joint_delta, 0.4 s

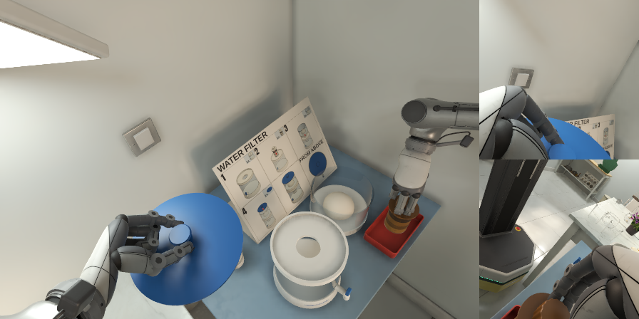R joints 47 64 -63 68 120 -80 -112, 553 -467 185, 0 0 -100, -41 91 0, 30, tips 15 26 134, 26 73 135, 8 72 135, -11 47 60. L joints 53 58 -48 101 -97 35 -121, 639 58 492, -7 -81 -59, -100 8 0, 14, tips 15 -29 133, 16 -72 135, 7 -49 68, -11 -46 60. Torso joints 873. Base. Camera 379 54 889, 61 -28 -74, -55 -83 -14

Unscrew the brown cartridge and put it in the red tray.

R498498500500496504499485t501536486i496478492m499484494r500500500 L500500500500501500499486t501464485i506534485m500500500r500500500 B500500500
